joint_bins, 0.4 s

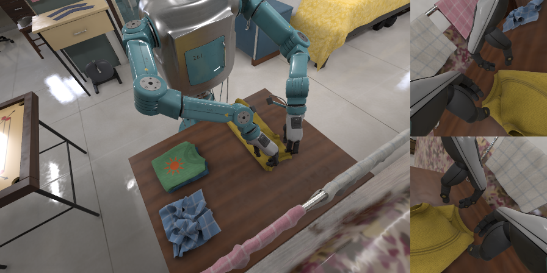R joints 99 20 -110 81 55 -45 62, 630 -51 774, -1 0 -100, 94 34 0, 30, tips 15 25 124, 21 69 125, 4 70 125. L joints 71 20 -65 78 46 -60 20, 637 57 773, 0 0 -100, -85 52 0, 27, tips 15 -26 124, 21 -67 125, 4 -68 125. Torso joints 204. Base. Camera 859 -356 1430, -55 21 -81, 51 85 -12

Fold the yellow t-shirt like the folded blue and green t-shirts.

125 125 121 130 118 131 141 69 128 129 128 128 126 128 128 127 128 125 129 121 128 125 135 133 37 128 124 128 128 132 128 128 133 128 128 128 128 128
